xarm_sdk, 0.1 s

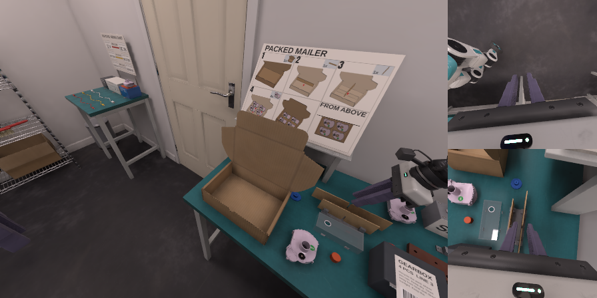R 465 -448 93, 24 32 -91, 80 -60 0, 26. L 280 400 240, 0 0 -100, 58 82 0, 25. Base. Head 0 39. Camera 155 1 563, 77 1 -64, 1 -100 0
right.set_servo_cartesian([464.9, -447.6, 92.9, -179.9, -23.9, 53.0])
right.set_gripper_position(172)
left.set_servo_cartesian([279.7, 400.2, 239.5, -180.0, 0.0, 144.8])
left.set_gripper_position(168)
base.move(0.0, 0.0, 0.0)
head.move(0.4, 39.5)

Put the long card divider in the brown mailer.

right.set_servo_cartesian([465.9, -447.6, 63.9, -179.9, -23.9, 52.9])
left.set_servo_cartesian([279.8, 400.2, 239.6, -180.0, -0.1, 144.8])
